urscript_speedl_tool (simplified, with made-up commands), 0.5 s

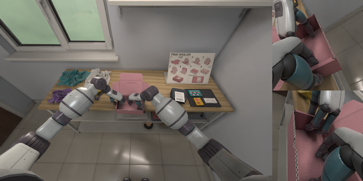R -14 733 455, 0 100 0, -82 0 57, 58, tips 21 19 153, 29 97 154, 5 99 154. L -160 716 455, -12 99 0, -99 -12 -5, 4, tips 22 -54 152, 30 -77 153, 6 -80 151. Base. Head 1 50. Camera 1515, 0 76 65, 100 0 0

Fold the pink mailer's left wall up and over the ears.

right: speedl(in_tool([0.000, 0.000, 0.000, 0.00, 0.00, 0.00]), a=5)
right: rq_move(135)
right: set_thumb([0.000, 0.006, -0.002])
right: set_index([-0.001, -0.007, -0.003])
right: set_middle([0.001, -0.002, -0.002])
left: speedl(in_tool([0.001, -0.004, 0.012, -0.22, 0.01, 0.00]), a=5)
left: rq_move(254)
left: set_thumb([0.000, 0.000, 0.000])
left: set_index([0.000, 0.002, 0.000])
left: set_middle([0.000, 0.000, 0.000])
set_base([0.000, 0.000, 0.000])
set_head([0.00, 0.00])
